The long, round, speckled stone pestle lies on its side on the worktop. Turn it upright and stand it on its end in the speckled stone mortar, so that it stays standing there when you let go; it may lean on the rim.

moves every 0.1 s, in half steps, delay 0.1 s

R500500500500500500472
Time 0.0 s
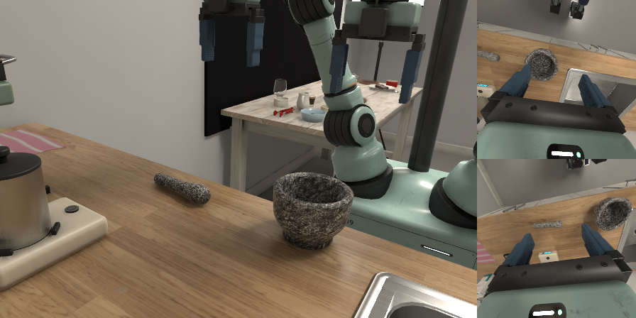C521 R497522428500600500582500443094e542492480 L551529391500600500582500443094e621493407

R494508499498492500500
R485522497496478499500
R472542496491460498500
R462558494487444499500
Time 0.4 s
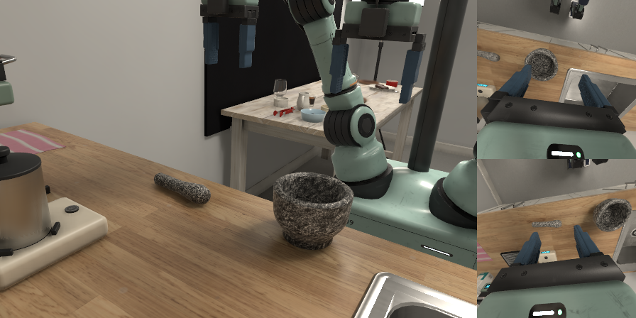C521 R495524428500600499585499448066e542492481 L551529391500600500582500443094e621493407

R454568494485434499500
R452572494484430499500
R450572494484428499500
R451572492483426497500
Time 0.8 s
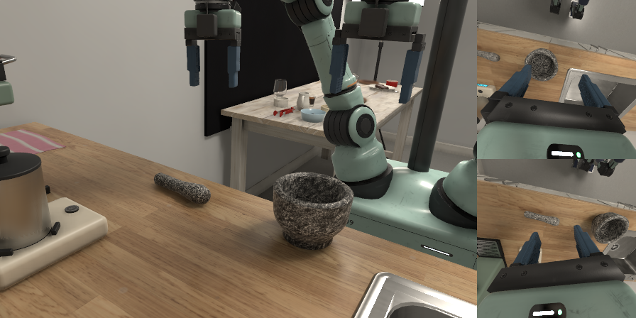C521 R488535427503600491598495481066e541492481 L551529391500600500582500443094e621493407

R452574494483426497500
R452574494483426497500
R452574494484426499500
R452574494484426499500
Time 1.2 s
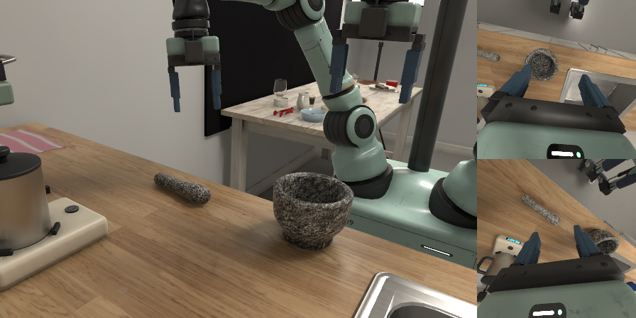C521 R480548426511598484596494527066e534496479 L551529391500600500582500443094e621493407

R452574494484426499500
R452572494484426499500
R456566495485432499500
R463558498487440499500
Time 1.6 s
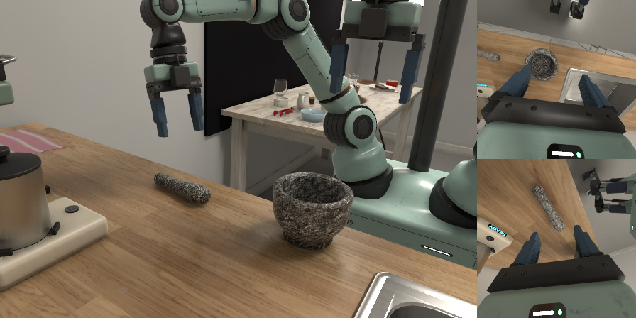C521 R472559425518597481578497563066e525503475 L551529391500600500582500443094e621493407

R475542497489456498500
R485526499
hold
hold
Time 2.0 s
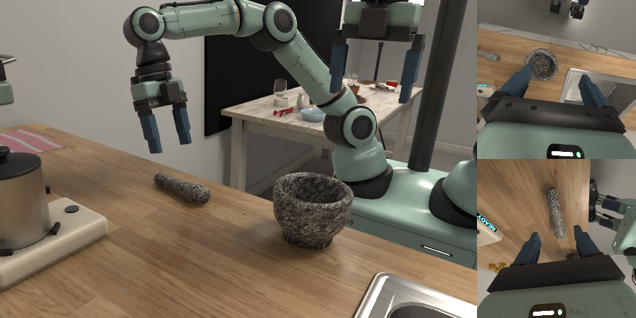C521 R469565424523595481564500577066e520507474 L551529391500600500582500443094e621493407

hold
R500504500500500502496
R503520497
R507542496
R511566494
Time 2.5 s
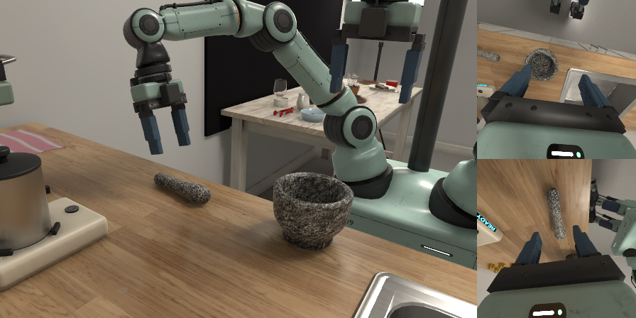C521 R469566424522596481564500577062e520507474 L551529391500600500582500443094e621493407

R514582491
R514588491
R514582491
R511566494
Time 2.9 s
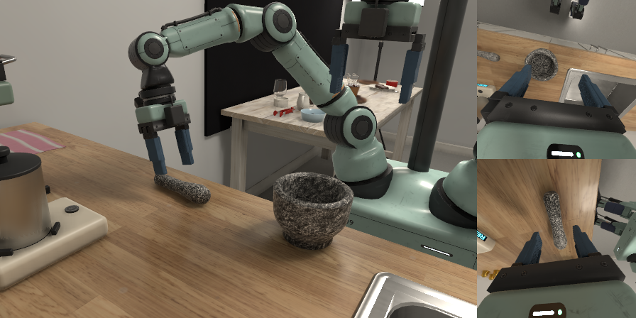C521 R471577423522596481564500577062e520507474 L551529391500600500582500443094e621493407

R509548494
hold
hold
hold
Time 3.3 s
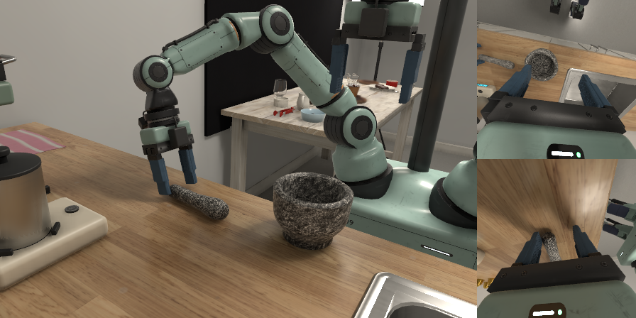C521 R472586422522596481564500577062e518508474 L551529391500600500582500443094e621493407

hold
R500476500502500500500
R501454496
R510440481502502502500
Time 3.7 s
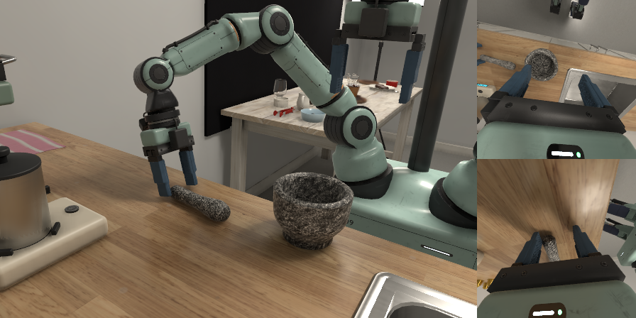C521 R473586422522596481564500577062e519508474 L551529391500600500582500443094e621493407

R525446462502504502500
R542472438503506503500
R551498424503508503500
R548528428
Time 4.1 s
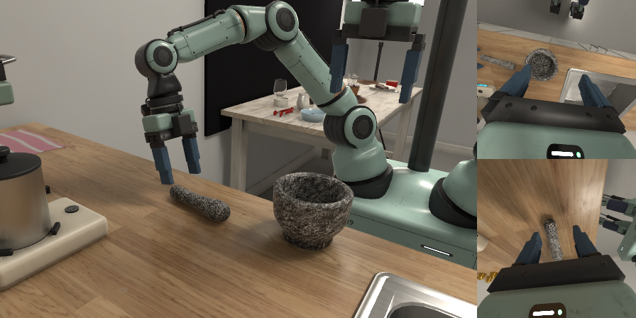C521 R476578416521596482566500575062e522506472 L551529391500600500582500443094e621493407

R537546445502506502500
R524552466
R511546483
R505530495
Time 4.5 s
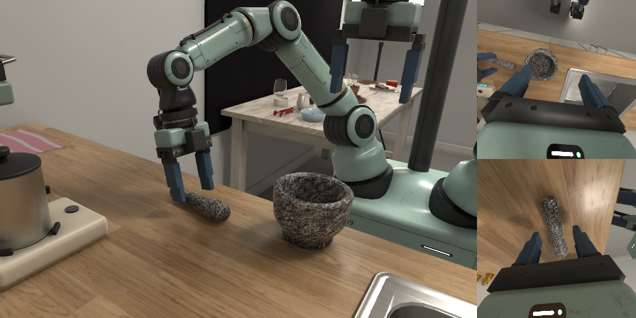C521 R482584407519597483568499573062e521507469 L551529391500600500582500443094e621493407

hold
hold
hold
hold
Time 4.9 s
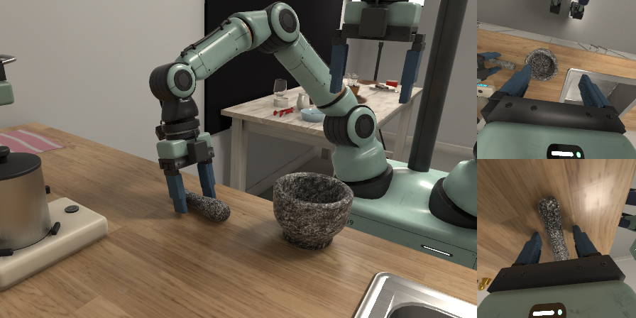C521 R483587407519597483568499573062e521507468 L551529391500600500582500443094e621493407

R498500500500500500460
R500500500500500500460
R500500500500500500460
R500500500500500500490
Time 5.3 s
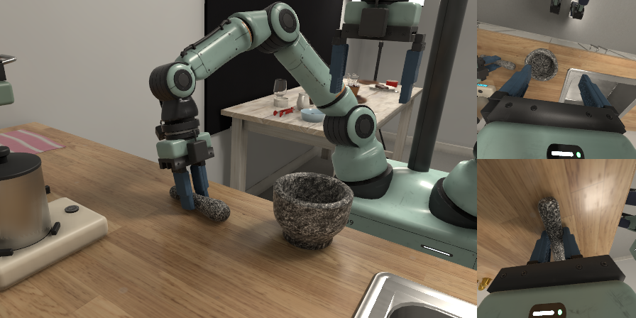C521 R483587407519597483568500573027e521507469 L551529391500600500582500443094e621493407

R500488500500500500490
R500468500500500500490
R502444498501506496500
R507426494502516489500
R515424493504532481500
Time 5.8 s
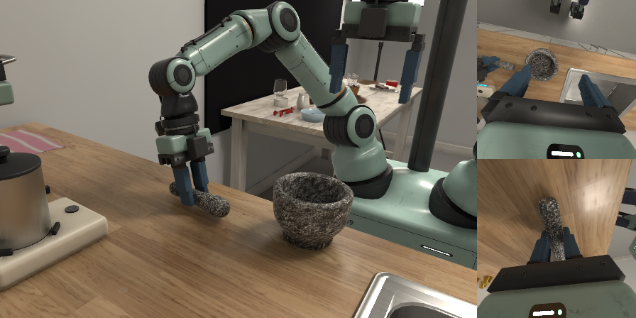C521 R483583407519597483569499573027e521506469 L551529391500600500582500443094e621493407

R522430489504550472500
R528440488507562464500
R534446485510568459500
R535448482513570454500
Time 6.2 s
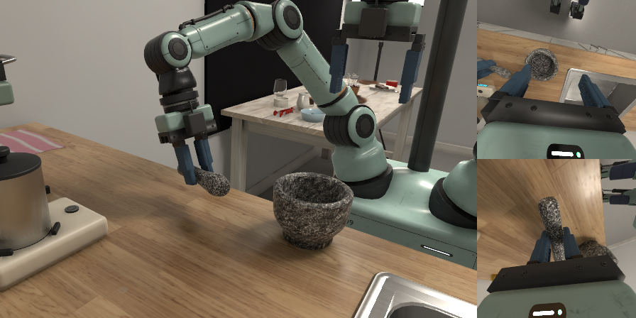C521 R486571405529593479585485551027e523505469 L551529391500600500582500443094e621493407

R539450480514570452500
R540452477518568451500
R542452477520568451500
R544452474524564450500
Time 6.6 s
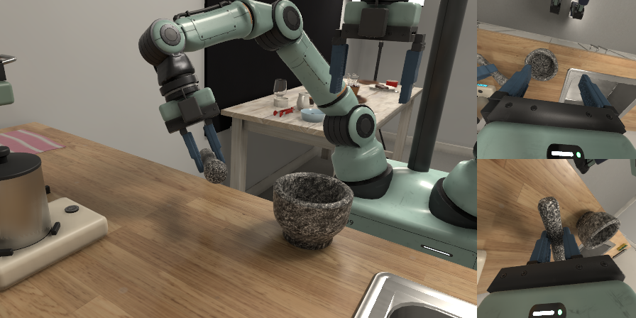C521 R492564402543586473590459514027e522506468 L551529391500600500582500443094e621493407

R544454474526564449500
R544456474530562447500
R545458472532560446500
R545458470533556446500
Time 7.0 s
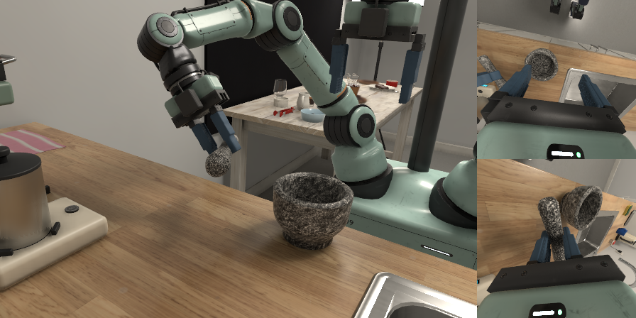C521 R499557398555577467574437477027e522506467 L551529391500600500582500443094e621493407

R547458470535554445500
R547460470537552443500
R549462469539550443500
R549466471541548442500
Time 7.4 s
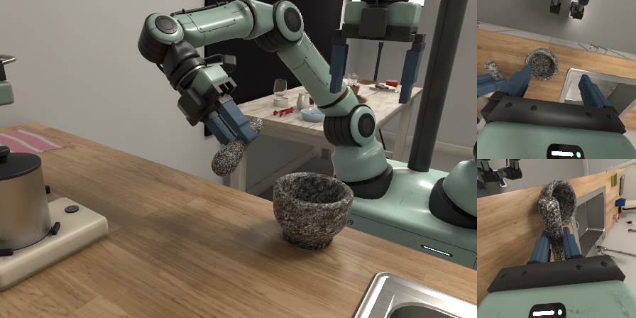C521 R506551393565566463545427449027e522506466 L551529391500600500582500443094e621493407

R551468473543546442500
R554468474544542439500
R556470474546538439500
R559474477548536439500
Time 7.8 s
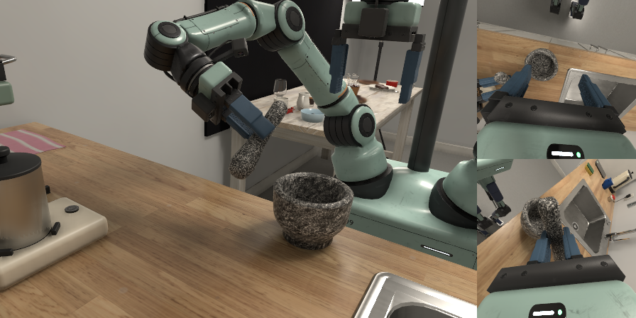C521 R514546389575553459506434425027e523506465 L551529391500600500582500443094e621493407

R561478481550532438500
R564482484552530438500
R567484488552526438500
R564488493549524443500
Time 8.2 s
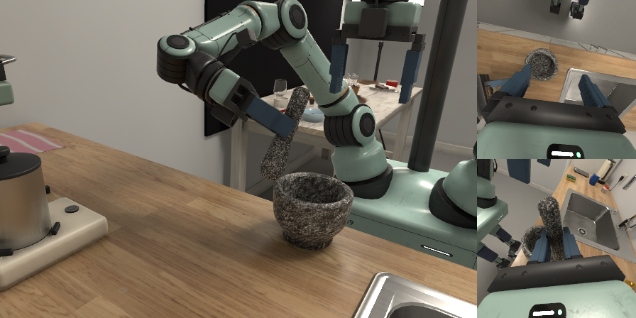C521 R524542385582537457472461413027e525504465 L551529391500600500582500443094e621493407

R558490496544518450500
R542492497533514462500
R526494498520508477500
hold
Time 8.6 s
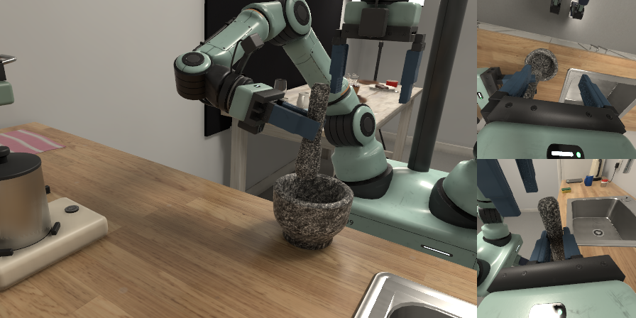C521 R534540384586523455454497411027e527502467 L551529391500600500582500443094e621493407

hold
hold
R500500500500500498500
hold
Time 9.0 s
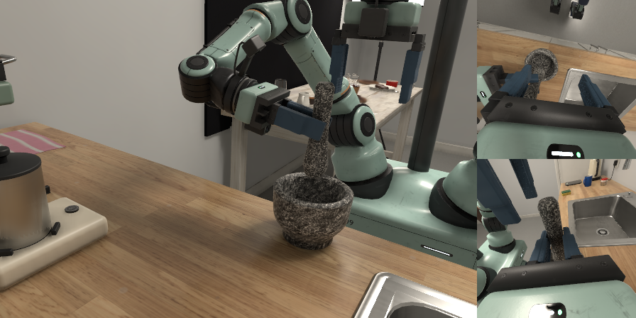C521 R534540384586522454453500412027e527502467 L551529391500600500582500443094e621493407

hold
R500526500
R500556500
R500586500
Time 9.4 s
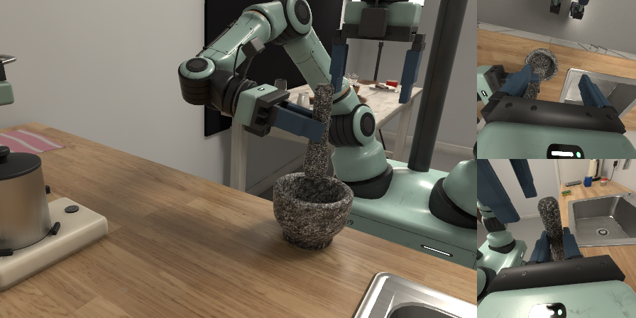C521 R535543384586521454453500412027e526503466 L551529391500600500582500443094e621493407

R500598502
R500590502
R500572502
R500544500
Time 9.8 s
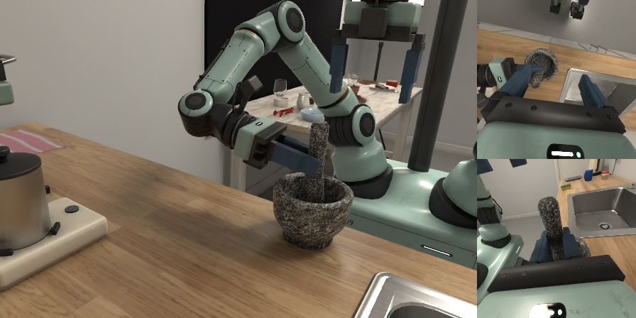C521 R535557384586521454453500412027e523506464 L551529391500600500582500443094e621493407

R500522500
hold
hold
hold
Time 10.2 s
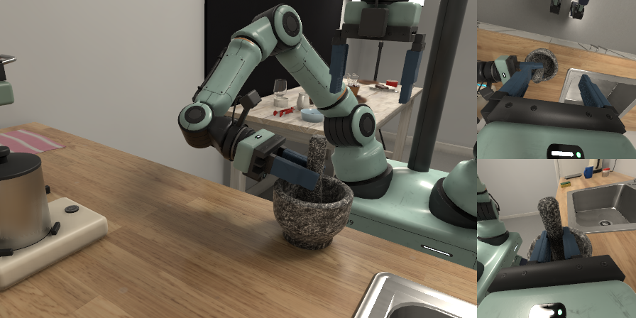C521 R534561384586521454453500412027e521508462 L551529391500600500582500443094e621493407

hold
R500502500
R500506500e493506504
R500512500
R500512500
R500514500
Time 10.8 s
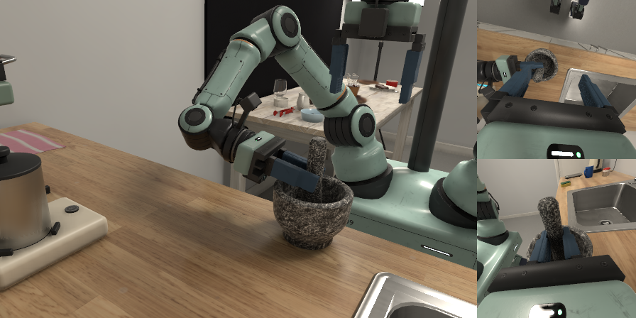C521 R534562384586521454453500412027e521509463 L551529391500600500582500443094e621493407

R500512500
R500498500
hold
hold
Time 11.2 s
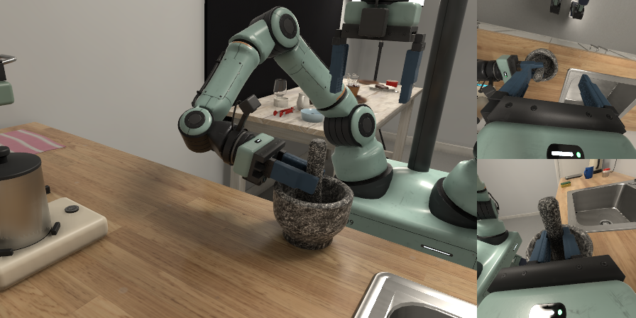C521 R535562384586520454453500412027e520510462 L551529391500600500582500443094e621493407

hold
hold
hold
R500500500500500500525
hold
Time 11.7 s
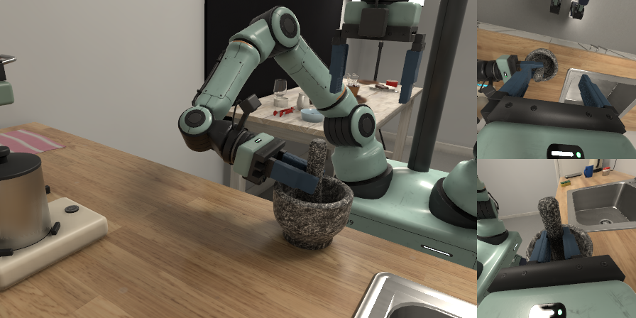C521 R534562384586521454453500412027e520509463 L551529391500600500582500443094e621493407

hold
hold
R496500501
R482490510
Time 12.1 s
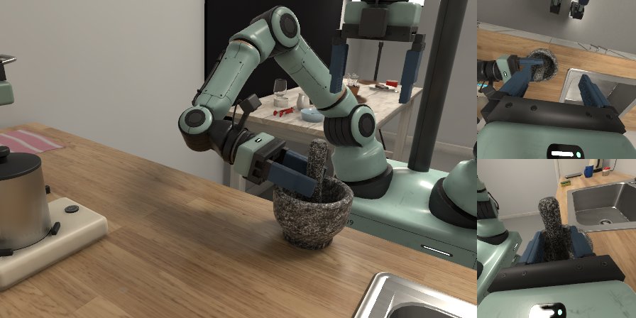C521 R535562384586521454453500412052e520509463 L551529391500600500582500443094e621493407

R463478520
R440462533
R423452541500500500540
R412446547500500500540
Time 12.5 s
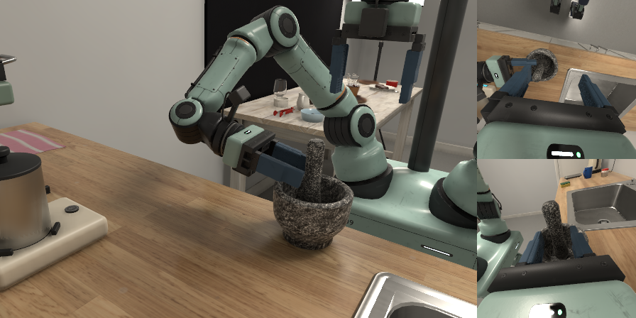C521 R528559387586521454453500412055e520509464 L551529391500600500582500443094e621493407

R410446548500500500524
R417450544
R432458537
R456472524
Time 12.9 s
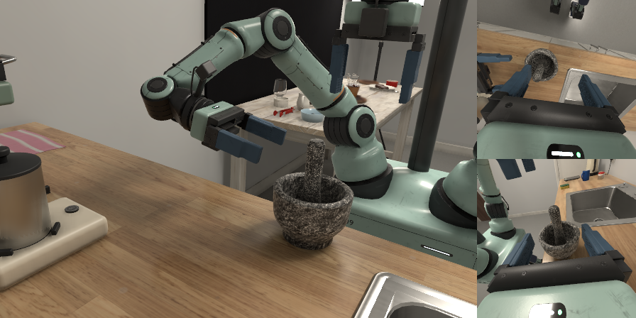C521 R514550395586521454453500412094e518510466 L551529391500600500582500443094e621493407

hold
hold
hold
R500500500
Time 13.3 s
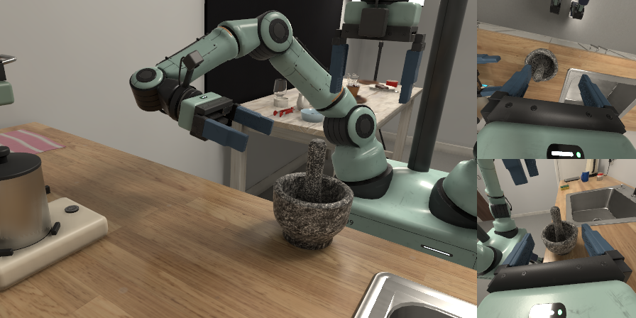C521 R510548397586521454453500412094e517511466 L551529391500600500582500443094e621493407

hold
hold
hold
hold
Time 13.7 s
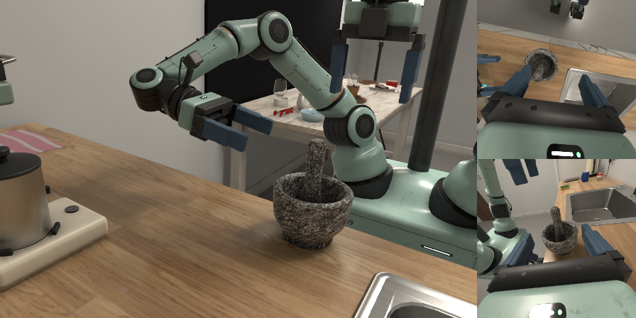C521 R510548397586521454453500412094e517511466 L551529391500600500582500443094e621493407

hold
hold
hold
hold
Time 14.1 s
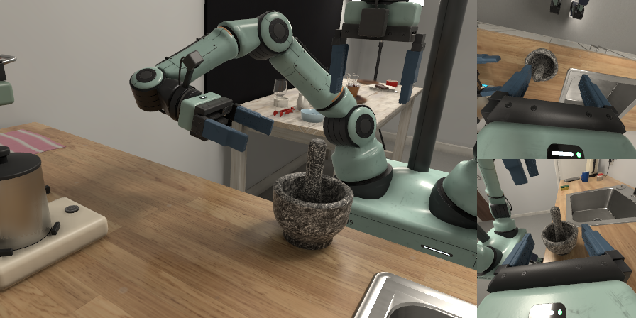C521 R510548397586521454453500412094e517511466 L551529391500600500582500443094e621493407

hold
hold
hold
hold
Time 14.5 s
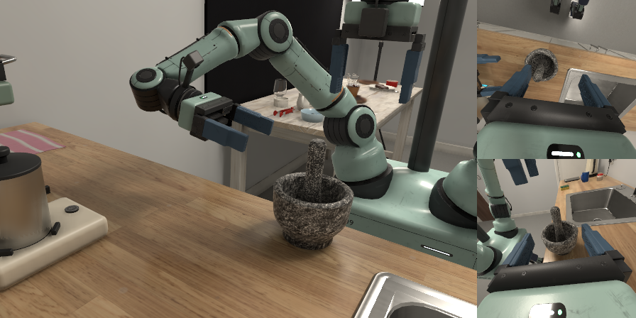C521 R510548397586521454453500412094e517511466 L551529391500600500582500443094e621493407

done
